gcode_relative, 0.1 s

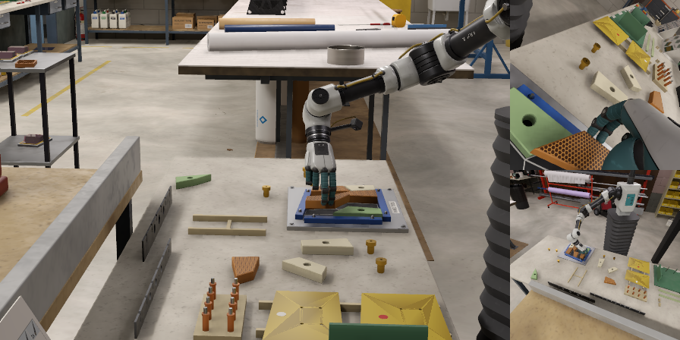R 298 -515 850, 0 1 -100, 44 90 1, 43, tips 15 16 124, 24 74 126, 6 74 126, -10 41 65, -21 39 58. Base. Camera 1420 1152 1473, -46 -84 -27, -88 48 1

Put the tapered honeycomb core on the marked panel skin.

G91 G1 X0.6 Y-0.3 Z-5.3 A-0.1 B0.1 C-0.2 S39.6
